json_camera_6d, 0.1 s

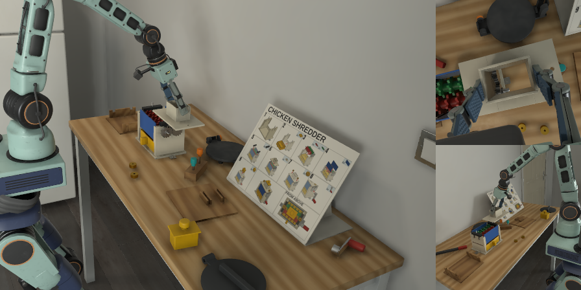R -143 -139 1687, 29 76 59, 52 39 -76, 79. Base. Camera 827, 7 -90 -43
{"arm": {"position": [-0.143, -0.139, 1.687], "rotation": [0.807, -0.522, 0.277, 0.515, 0.393, -0.762], "gripper": 0.079}, "base": [0.000, 0.000, 0.000]}

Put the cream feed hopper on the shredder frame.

{"arm": {"position": [-0.177, -0.165, 1.734], "rotation": [0.808, -0.521, 0.276, 0.516, 0.399, -0.758], "gripper": 0.070}, "base": [0.000, 0.000, 0.000]}
